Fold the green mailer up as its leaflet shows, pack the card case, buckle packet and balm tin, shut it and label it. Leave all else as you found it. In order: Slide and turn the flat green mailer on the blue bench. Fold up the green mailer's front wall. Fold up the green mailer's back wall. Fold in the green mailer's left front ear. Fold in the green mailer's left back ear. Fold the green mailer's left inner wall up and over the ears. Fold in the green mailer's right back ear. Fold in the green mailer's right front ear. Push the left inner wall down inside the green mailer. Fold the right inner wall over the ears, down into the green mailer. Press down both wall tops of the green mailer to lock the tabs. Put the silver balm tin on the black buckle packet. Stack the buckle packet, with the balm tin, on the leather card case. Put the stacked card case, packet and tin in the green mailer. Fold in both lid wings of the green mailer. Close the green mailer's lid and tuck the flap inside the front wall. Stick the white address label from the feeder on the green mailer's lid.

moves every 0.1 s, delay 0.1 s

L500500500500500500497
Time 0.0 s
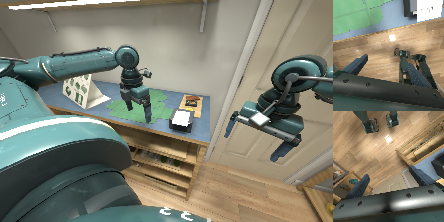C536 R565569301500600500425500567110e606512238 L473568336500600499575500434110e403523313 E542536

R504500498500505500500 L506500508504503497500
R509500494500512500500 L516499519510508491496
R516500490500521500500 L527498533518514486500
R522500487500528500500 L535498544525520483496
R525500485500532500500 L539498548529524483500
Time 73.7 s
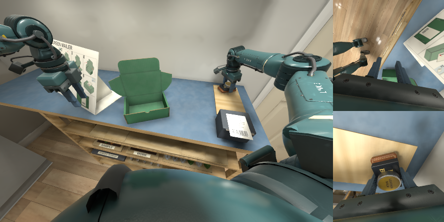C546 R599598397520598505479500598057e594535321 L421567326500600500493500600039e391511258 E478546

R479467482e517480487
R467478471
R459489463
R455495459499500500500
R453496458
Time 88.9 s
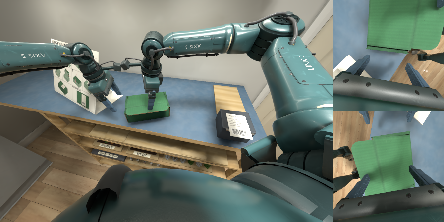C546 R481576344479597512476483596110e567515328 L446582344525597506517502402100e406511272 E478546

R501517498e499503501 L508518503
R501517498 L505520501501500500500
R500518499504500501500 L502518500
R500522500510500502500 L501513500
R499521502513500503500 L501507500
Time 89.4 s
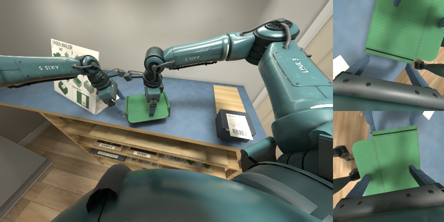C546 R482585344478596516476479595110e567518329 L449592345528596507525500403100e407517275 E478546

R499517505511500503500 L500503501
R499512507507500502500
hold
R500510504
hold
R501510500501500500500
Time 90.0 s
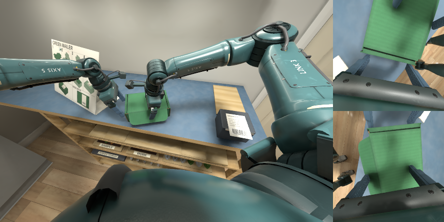C546 R481589345475593527477467592110e567519330 L449593345528596507524500403100e407518275 E478546

R502512494499500499500
R504513489498500499500
R504511487497500499500
R504509489
R502508493498500499500
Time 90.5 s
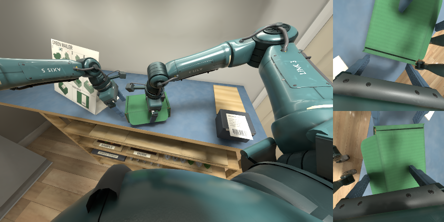C546 R482590340476594525477469592110e568520329 L449593345528596507524500403100e407518275 E478546

R502508496
hold
hold
L500495500500501500500
L500488499500503500500
L501482499500504500500
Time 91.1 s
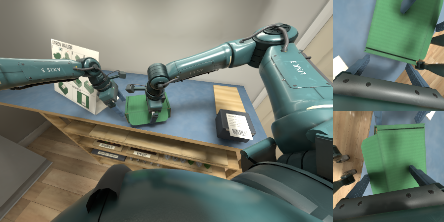C546 R483591340475594525477469592110e568520329 L449592345528596507524500403100e407517275 E478546

L502482499499504500500
L506492501500503500500
L510503503
L508511502
L503514501
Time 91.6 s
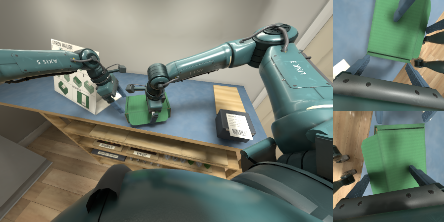C546 R483591340475594526477469592110e568520329 L451587345529596506518500402100e409515275 E478546

L500513500
L500515500
R502507496498502499500 L500515500500500501500
R503507495498504499500 L500515500
R504508494497505499500
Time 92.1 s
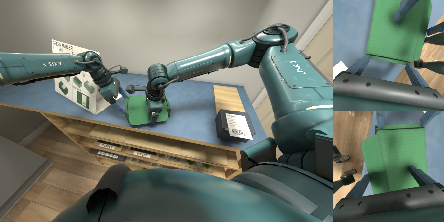C546 R483591340475593526478468592110e568520330 L452588346530595505518499402100e409517276 E478546

R504508495497504499500
R504508496
hold
hold
hold
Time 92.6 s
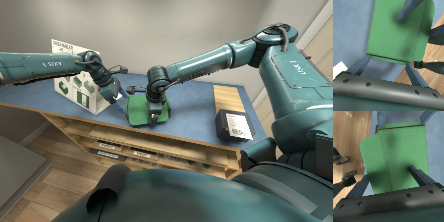C546 R483591338476593528482468593110e568520330 L452588346530595505518499402100e409517276 E478546

R503507495
R504507493
R504507493
R503507495496501498500
hold
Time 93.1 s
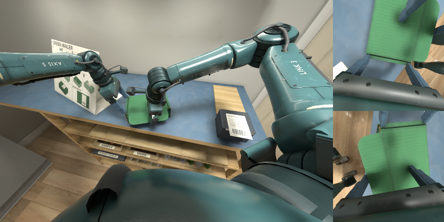C546 R484591337476593528482467593110e568520330 L452588346530595505518499402100e409517276 E478546

hold
R501506500
R501505503
R500504508496501499500
R499501513496501499500e498498500
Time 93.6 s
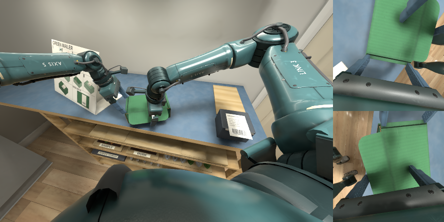C546 R484591337477593528482468593110e568520330 L452588346530595505518499402100e409517277 E478546

R497495516498501499500
R495487518500501499497
R494482520497501500500
R494483523493501500485
R493489526493501500500
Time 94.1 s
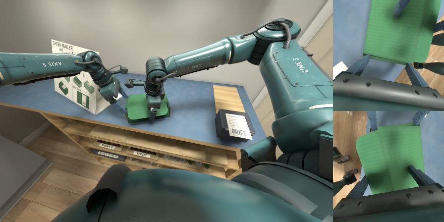C546 R483587343479595524482472594108e567518330 L452588346530595505519499402099e409517276 E478546

R493500527494502500485
R495509522
R497510511497501500490
R500507502506501501482
R502506495511501502490
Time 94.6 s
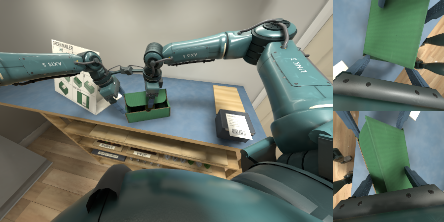C546 R481582353478595521482475595083e565518330 L452588346530595506520499402099e409517276 E478546

R503507492501501500492
R502507493489500498500
R501509493481500497500e495505502
R502513490478500496504
R501509494480500497500
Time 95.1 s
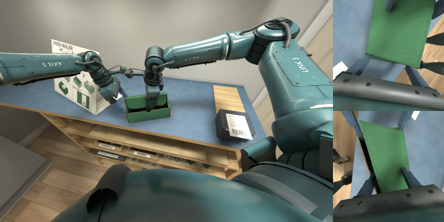C546 R482584350479596520482476595069e566518330 L452588346530595505519499402099e409517276 E478546

R501509493481500497519
R501509493483500497500
R501507494486500497510
R500507494490500498500
R500505496494500499500
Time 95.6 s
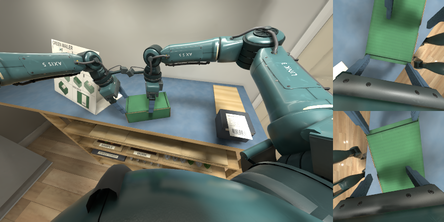C546 R482587346484598492482505598095e563522331 L452588346530595505519499402099e409517276 E478546

R500506497
hold
hold
R503493498 L497501499502509503500
R509480498498499500493 L495487497503519504493
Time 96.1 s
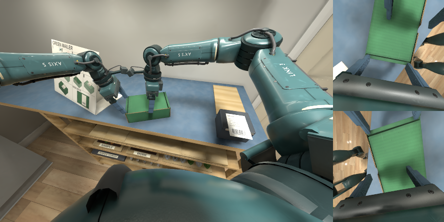C546 R483586346484598490482507598095e562523331 L452588346530595505518499402099e409517276 E478546

R523470501505497503500 L491474493505529505500
R539468501513495506491 L486469485505536505482
R550473502518493508500 L482479477505540505500
R554479503520492508492e572498468 L479490473505541505480
R556483504522492509500 L478496471505542505500
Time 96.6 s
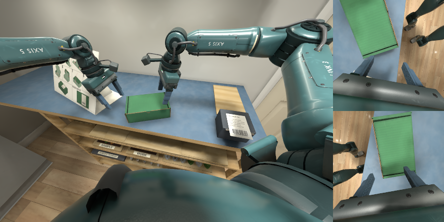C546 R500572346476597507474487596078e582518325 L445577338523597497459507409073e406513272 E478546

R557484503523492509493 L478497470505541505480
R557486503522492509500 L479497470504541505500e480493479
R557489503522492509493 L478497470504541505480e481492478
R558492503523492509500 L478496470504541505500
R556493503522492509497 L478496470504541504480
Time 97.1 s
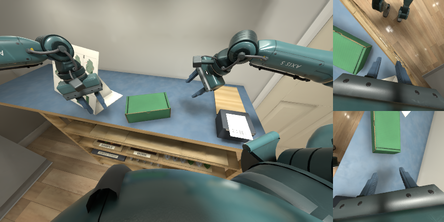C546 R530565348456581540467445576060e618529297 L434575322510599493407507463036e395509261 E478546

R545495502517494507500 L478496470505541504500
R530497502512496504500 L478497470505541505482
R514499501506498502500 L478497470504541505500
R505500501 L479497472504540505488
L483497478503531504500
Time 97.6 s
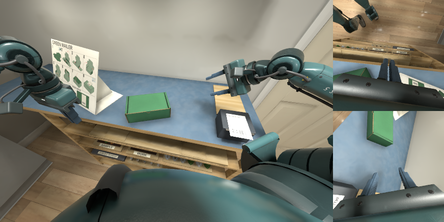C546 R547563348445565553468425558056e630543269 L423573306499600499407500537002e384509246 E478546

L489498485502520503500
L495499493501510501500
hold
hold
L500501500
hold
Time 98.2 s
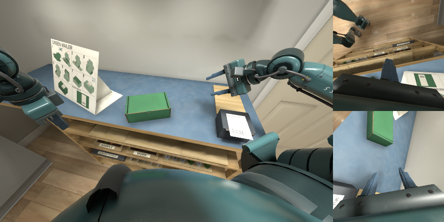C546 R548563349445565553468426559056e630543268 L419572300496600503420495560000e379511237 E478546

hold
R500501500
hold
R500501499
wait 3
B500501497
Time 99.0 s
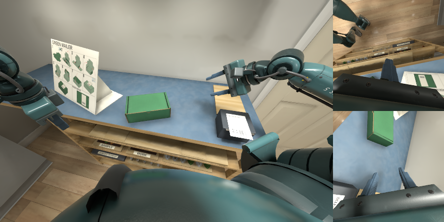C546 R548563348445565553468426559056e630543268 L419573300497600503420496560000e379511237 E478546

B500505490
B501510479
R499500500 B502516467
B503521456
B504526446
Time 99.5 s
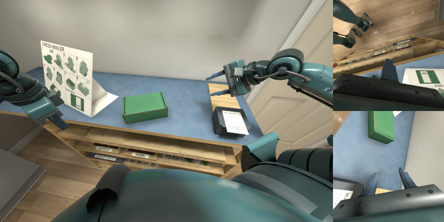C546 R547563348445565553468426559056e630543271 L419573300496600503420496560000e380511235 E478546

B505530438
B505533432
B505535428
B506536424
B506537423
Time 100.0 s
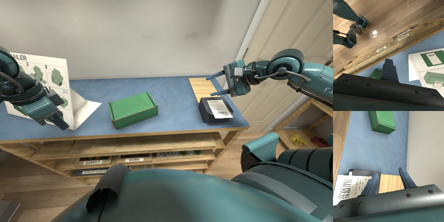C546 R547563348445565553468426559056e630543273 L419573300496600503420496560000e380511234 E478546

B506536425
B506535427
B505533431
B505530437
B504526445
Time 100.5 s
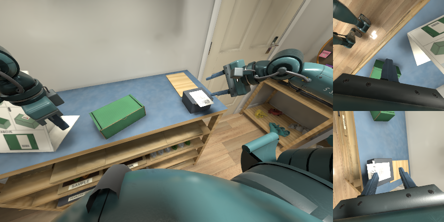C546 R548563348445565553468426559056e630543272 L419573300497600503420496560000e380511235 E478546

B503522453
B502518463
B501512475
B501506487
hold
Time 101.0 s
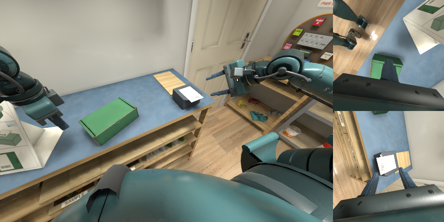C546 R548563348446565553468426559056e630543269 L419573300497600503420496560000e379511237 E478546

hold
hold
hold
hold
hold
R498506502
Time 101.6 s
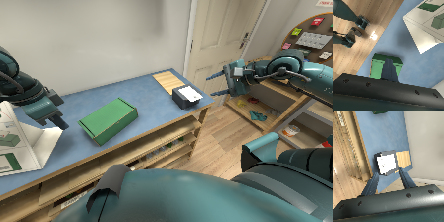C546 R548563348446565553468426559056e630543268 L419573300497600503420496560000e379511237 E478546

R496514505
R495521507
R493526509
R492527510
R491527511
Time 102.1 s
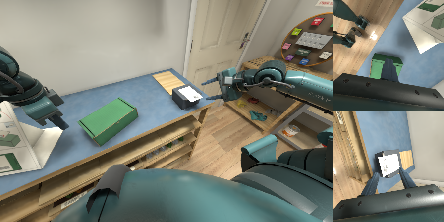C546 R545573352446565553468426559056e629542271 L419573300496600503420496560000e379511237 E478546

R488524513
R486521514500501500497
R488516512
R492510508500500500460
R496505503500500500460
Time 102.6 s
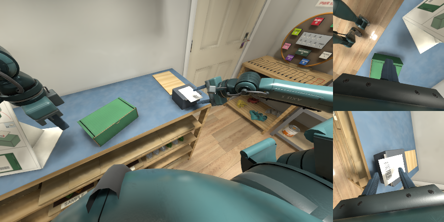C546 R539584358446565553468426559049e627538282 L419573300496600503420496560000e379511237 E478546

R499501501500500500460
R500500500500500500464
hold
hold
hold
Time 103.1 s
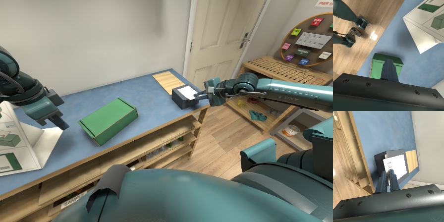C546 R538584359446565553468426559006e626538283 L419573300496600503420495560000e379511237 E478546

hold
R501506499
R500501501
R499493504
R497483508
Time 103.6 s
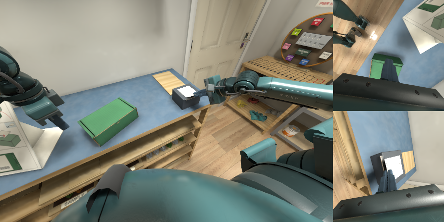C546 R538581360445564554468425558000e626537283 L419573300497600503420496560000e379511237 E478546

R494472512
R492468514
R492467511
R490464502500498500500
R484463492500496500500
